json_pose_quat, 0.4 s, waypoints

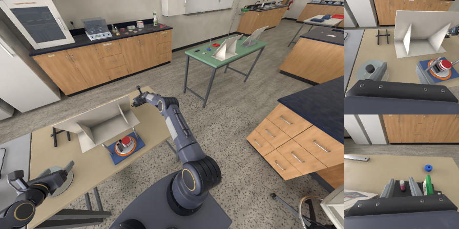R 850 -266 67, 82 17 -54, 20 -98 0, 40. L 466 255 200, 79 -21 -57, -25 -97 0, 81. Base. Head -37 49. Camera 36 -47 742, 52 -40 -75, -61 -80 0
{"right": {"position": [0.850, -0.266, 0.067], "rotation": [0.050, -0.874, -0.088, -0.475], "gripper": 0.040}, "left": {"position": [0.466, 0.255, 0.200], "rotation": [0.059, 0.879, -0.113, 0.460], "gripper": 0.081}, "base": [0.000, 0.000, 0.000], "head": [-0.652, 0.848]}

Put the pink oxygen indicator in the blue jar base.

{"right": {"position": [0.851, -0.266, 0.059], "rotation": [0.049, -0.874, -0.087, -0.476], "gripper": 0.000}, "head": [-0.650, 0.848]}
